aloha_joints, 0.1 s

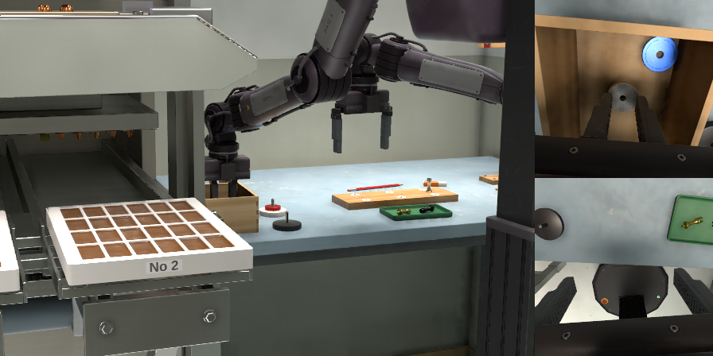R joints 11 -6 -33 93 5 -105 29, 443 9 962, 0 0 -100, 0 -100 0, 110. L joints 30 0 7 45 14 -75 -29, 581 278 814, 0 1 -100, -18 -98 -1, 26. Torso joints 885. Camera -1181 1053 1272, 88 -44 -20, -45 -89 0
[0.526, 0.004, 0.120, 0.792, 0.236, -1.301, -0.511, 0.24, 0.195, -0.099, -0.585, 1.621, 0.092, -1.838, 0.502, 1.00, 0.885]

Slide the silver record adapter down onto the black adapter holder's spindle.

[0.533, 0.005, 0.123, 0.783, 0.234, -1.302, -0.511, 0.49, 0.195, -0.099, -0.584, 1.619, 0.092, -1.837, 0.501, 1.00, 0.885]
